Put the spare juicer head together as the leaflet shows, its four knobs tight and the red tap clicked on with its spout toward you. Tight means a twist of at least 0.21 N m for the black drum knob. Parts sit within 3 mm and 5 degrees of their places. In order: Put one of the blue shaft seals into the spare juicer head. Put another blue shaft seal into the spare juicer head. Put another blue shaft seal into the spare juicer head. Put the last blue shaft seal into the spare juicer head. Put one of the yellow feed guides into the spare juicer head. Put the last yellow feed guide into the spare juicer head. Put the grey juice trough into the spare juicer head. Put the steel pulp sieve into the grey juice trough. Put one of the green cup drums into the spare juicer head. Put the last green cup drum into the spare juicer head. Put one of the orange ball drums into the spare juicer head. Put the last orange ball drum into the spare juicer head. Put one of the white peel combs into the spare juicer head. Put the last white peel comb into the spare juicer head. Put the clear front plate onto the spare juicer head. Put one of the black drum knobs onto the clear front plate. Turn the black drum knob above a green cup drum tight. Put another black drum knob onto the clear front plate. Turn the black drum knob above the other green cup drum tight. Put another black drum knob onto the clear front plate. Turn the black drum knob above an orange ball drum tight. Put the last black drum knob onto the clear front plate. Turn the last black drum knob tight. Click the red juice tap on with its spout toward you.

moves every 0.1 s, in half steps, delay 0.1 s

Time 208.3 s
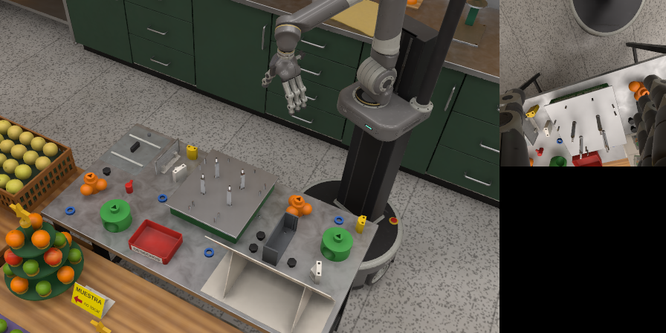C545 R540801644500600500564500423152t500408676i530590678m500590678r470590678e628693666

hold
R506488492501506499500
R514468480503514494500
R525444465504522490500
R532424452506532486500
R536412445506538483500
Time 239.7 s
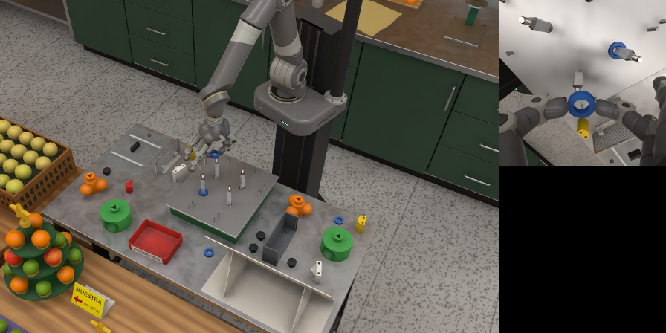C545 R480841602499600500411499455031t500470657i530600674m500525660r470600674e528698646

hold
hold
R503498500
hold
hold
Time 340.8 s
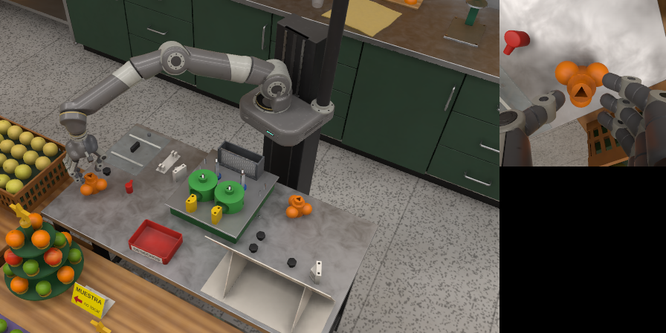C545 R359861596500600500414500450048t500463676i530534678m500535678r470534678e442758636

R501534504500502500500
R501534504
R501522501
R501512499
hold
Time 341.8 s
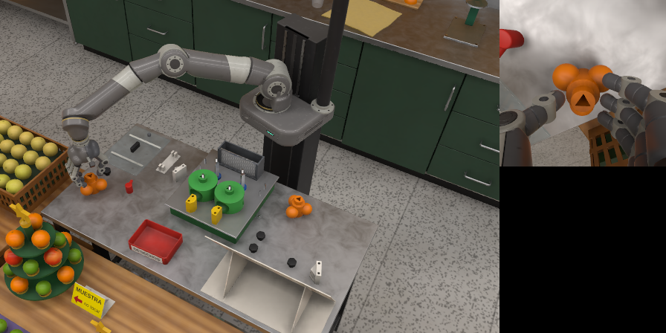C545 R359868596500600500413500451045t500465676i530533678m500533678r470533678e441761636

Rt500512500i500489500m500488500r500489500
Rt500501500i500501500m500500499r500501500
Rt500504498i500501500m500497499r500501500
Rm500496498
Rt500509497i500496499m500492498r500496499
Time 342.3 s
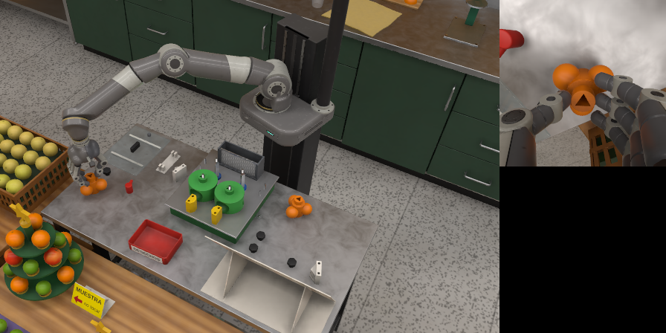C545 R359868596500600500413500451031t500473676i530525678m500527678r470525678e441761636

Ri500495499r500495499
Rt500509497
Ri500497499m500491498r500497499
R500496500t500509498m500490498
R503472500t500510498i500498500r500498500
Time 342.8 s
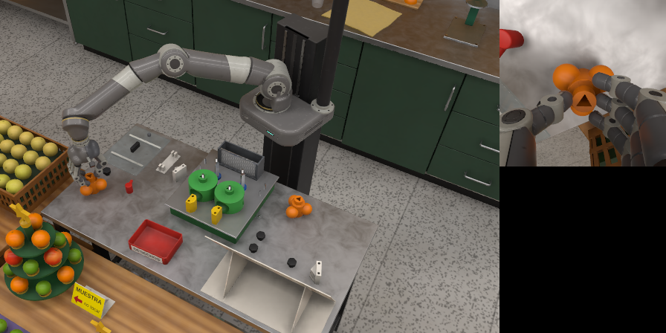C545 R359868596500600500413500451029t500475675i530520677m500527678r470520677e441761636

R510444499500502500500t500510497i500498500m500488497r500498500
R535422496501510501500
R565418496501518501500t500511496i500497499m500485496r500497499
R589432495499524501500
R603450495499528501500e559400521
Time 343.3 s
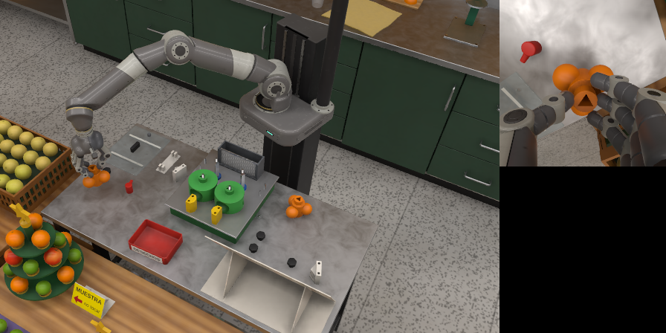C545 R369851595498600500409499459028t500477675i530518676m500528679r470517676e451739639

R610458494500530500500
R613458491500530500500m500484495
R615458489500530500500
R613460491500530500500
R612460492500530500500
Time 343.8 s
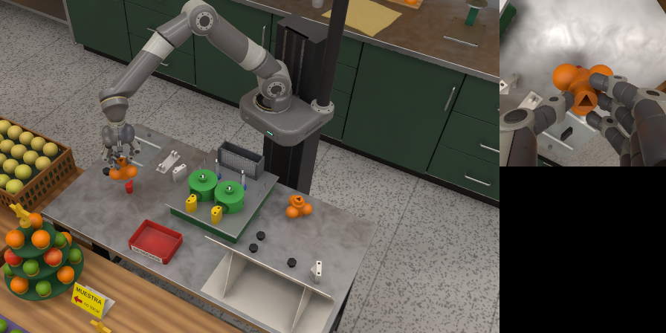C545 R400840593496600500401496487028t500477675i530516676m500529679r470516676e472715641

R613458494500530500500
R615458492500532500500
R613458491500532500500
R613460491500530500500
R613460491500530500500
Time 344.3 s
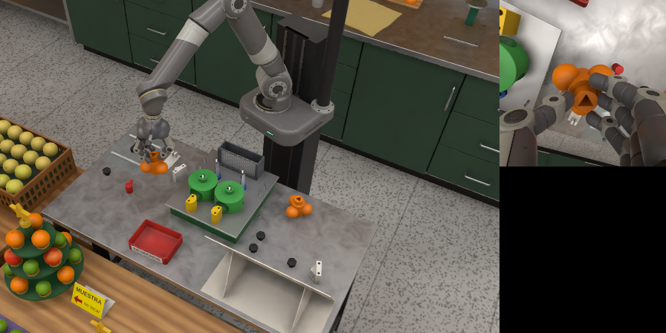C545 R431829590494600501402494517028t500477675i530516676m500529679r470516676e499700641

R613458491500530500500
R610458491501530499500
R599464490501528499500
R585470490501522499500
R557492495501514499500
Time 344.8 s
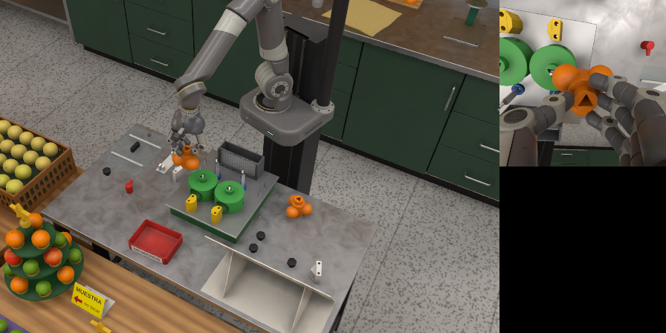C545 R461818588493600503410492543028t500477675i530516676m500529679r470516676e524694645

R530514496501508499500
R509516497
R500506497
R501500499499500499500
hold
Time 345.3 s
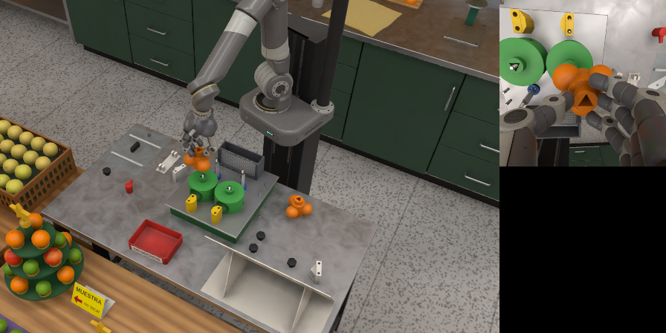C545 R467820587493600504413492548028t500477675i530516676m500529679r470516676e524694645

Rt500510497m500483495
hold
B492500500
B477500500
B463500500
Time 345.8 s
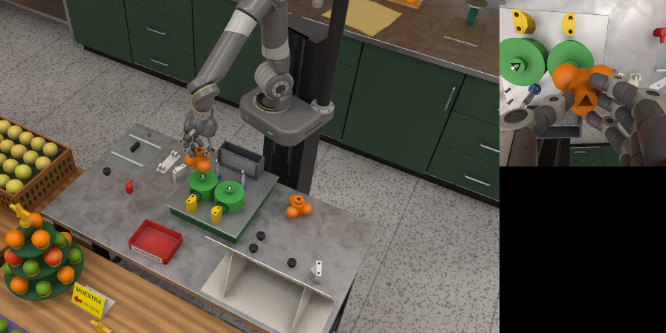C545 R468821588494600504413493548028t500477675i530516676m500528679r470516676e527694648

B458500500
B463500500
B476500500
hold
hold
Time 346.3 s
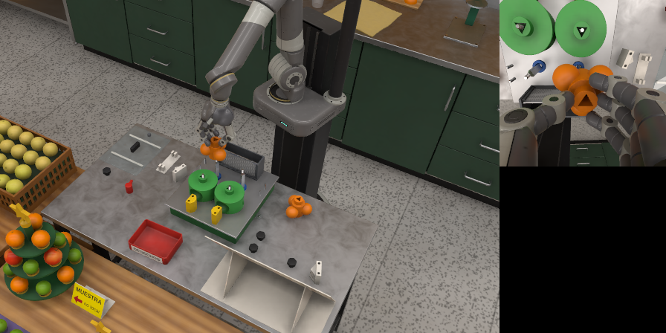C545 R481820602493600503413492548028t500477675i530516676m500528679r470516676e538694660

hold
hold
hold
hold
R501510499
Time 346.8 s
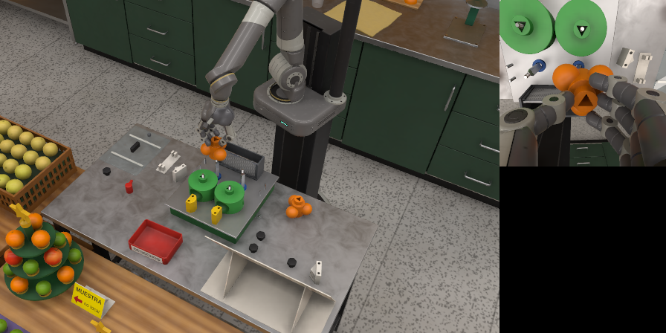C545 R481820601493600504413493548028t500477675i530516676m500528679r470516676e538694659

R504520501
R503530500t500509497m500482494
R501536499497500500500
R500542500
R501544501
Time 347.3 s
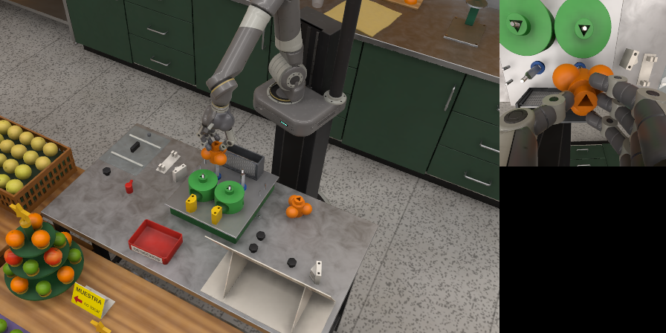C545 R481828601494600503413493548028t500477675i530516676m500528679r470516676e532695657

R500548500
R500550500
R500550500
R500548500
R501540501
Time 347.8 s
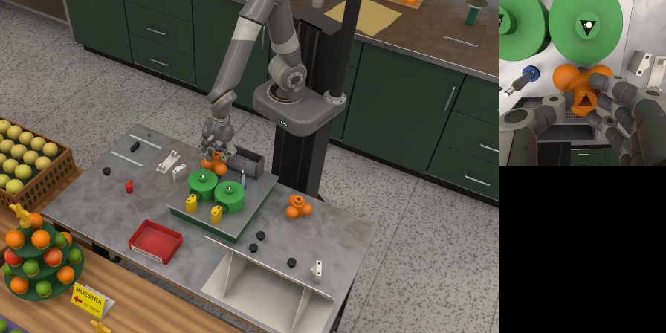C545 R481842601494600503413493548028t500477675i530516676m500528679r470516676e521698651

R501528501
R501514501
hold
hold
R500500500t500507498m500486496
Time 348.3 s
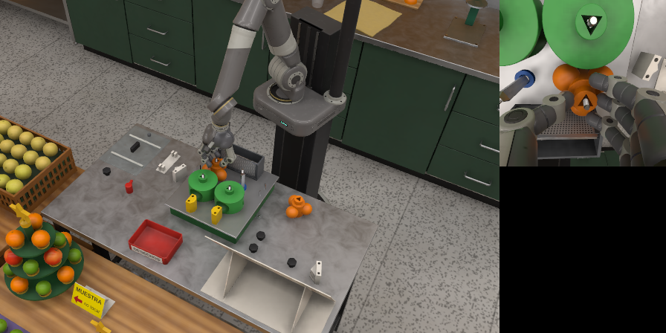C545 R482848601494600503413493548028t500477675i530516676m500528679r470516676e518699649

R500502500t500502499m500495499
Rt500499500i500501500m500501500r500501500
Rt500498500i500502500m500502500r500502500
Rt500497500i500504500m500503500r500504500
Rt500495500i500505500m500504500r500505500
Rt500490500i500512501m500507499r500512501
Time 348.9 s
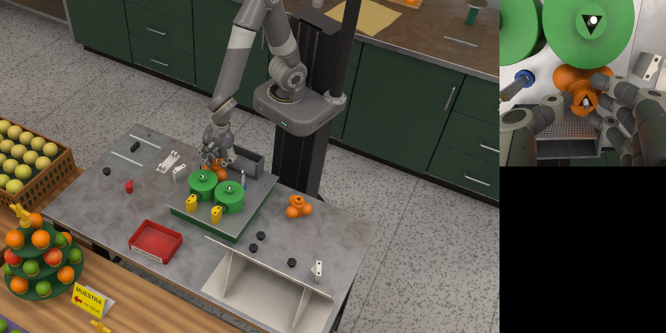C545 R482848601494600503413493548035t500474676i530520676m500532679r470519676e518699649

R500498500t500496500i500507502m500499499r500507502
R500478500t500492500i500512502m500503499r500512502
R501454499500498500500m500500499
R526438492500490500500
R557436481501480499500
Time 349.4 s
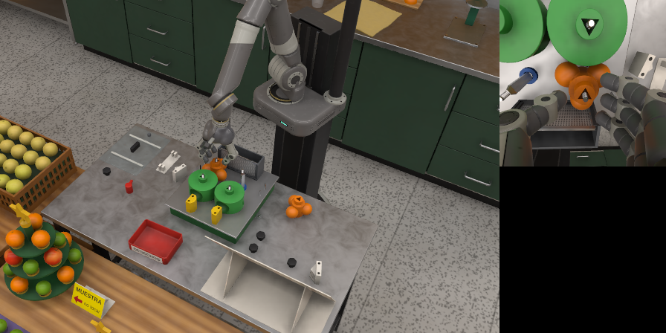C545 R484839600493600502411493545047t500465676i530533678m500535678r470533678e526696653

R584462472500470497500r500502500
R601494466499464496500i500501500
R607512464501462496500
R610516464501460496500
R610518464500460494500
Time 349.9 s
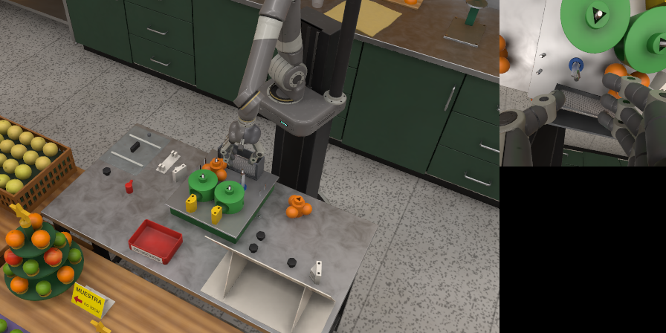C545 R511836591495600501401495513048t500464676i530534678m500535678r470535678e536694654

R610516464500460494500
R608516462499460496500
R608516462499462496500e482510464
R610518464500462494500
R607520464500462494500
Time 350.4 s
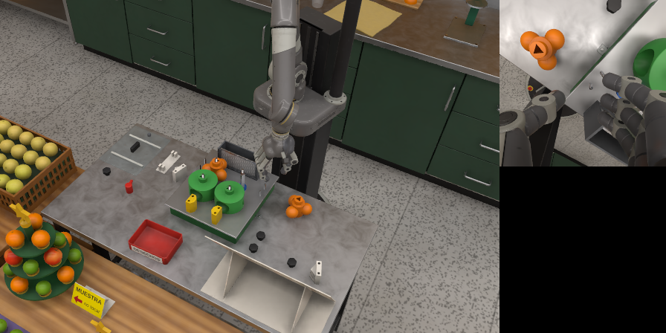C545 R541841581498600500403498476048t500464676i530534678m500535678r470535678e533697645

R598536466501466496500
R583558473501472496500
R553568483500480497500
R527566491497490497500
R510554499
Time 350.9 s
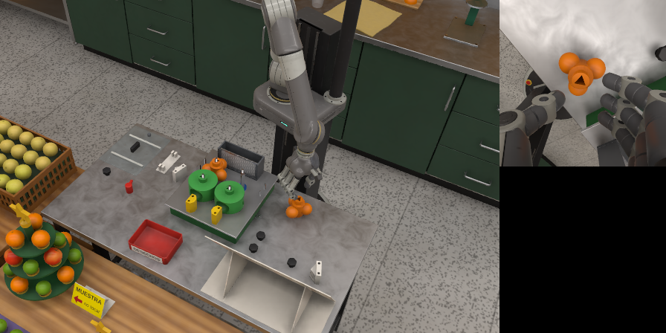C545 R559856574500600501411500454048t500464676i530534678m500535678r470535678e530706622

R500538500
R497518500
hold
R499500501
hold
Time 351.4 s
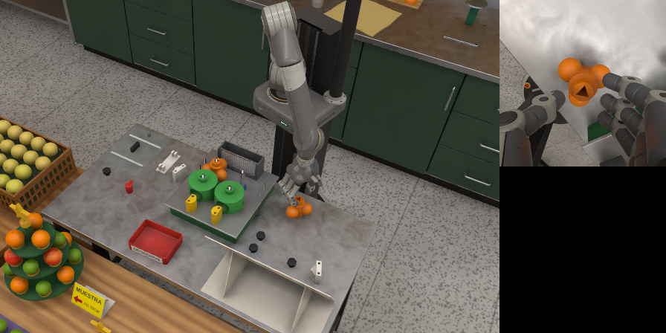C545 R560861574500600500411500454048t500464676i530534678m500535678r470535678e530708618

hold
hold
R500518500501498501500
R500534500
R500534500
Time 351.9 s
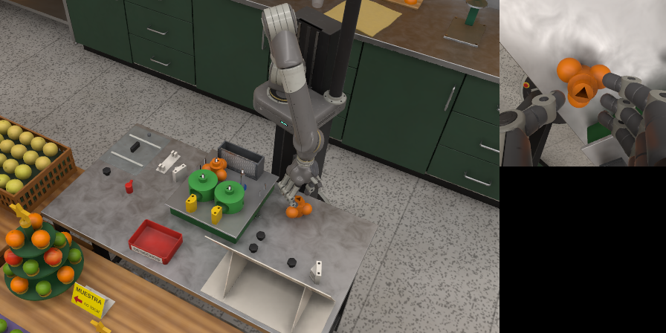C545 R560865574500600501412500453048t500464676i530534678m500535678r470535678e530710614

R500522500
R499510501
hold
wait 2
Rt500508500i500492500m500492500r500492500
Rt500512500i500488500m500489500r500488500
